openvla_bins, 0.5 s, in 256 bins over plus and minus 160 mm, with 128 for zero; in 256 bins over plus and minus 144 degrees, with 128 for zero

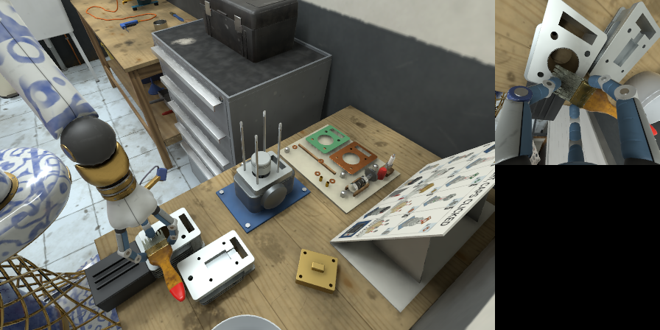R -193 162 558, 20 79 58, 53 41 -74, 51, tips 0 -37 148, 30 10 149, -30 11 148. Base. Camera 622, -4 -68 -73

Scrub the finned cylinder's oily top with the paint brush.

141 143 120 128 128 128 54 128 138 127 128 128 128 128 128 128 128 128 128
